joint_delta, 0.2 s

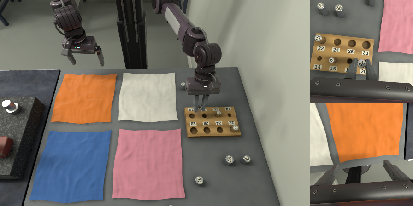R joints -17 -2 -12 122 -21 -107 32, 339 -122 1023, 0 0 -100, 0 -100 0, 110. L joints 2 -9 21 101 6 -75 -24, 516 335 996, 42 4 -91, 10 -100 0, 19. Torso joints 945. Base. Camera 859 180 1626, -49 -2 -87, -5 100 1

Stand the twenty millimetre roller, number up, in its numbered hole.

R500500500500500500500500 L494483519495440508493489 B500500500
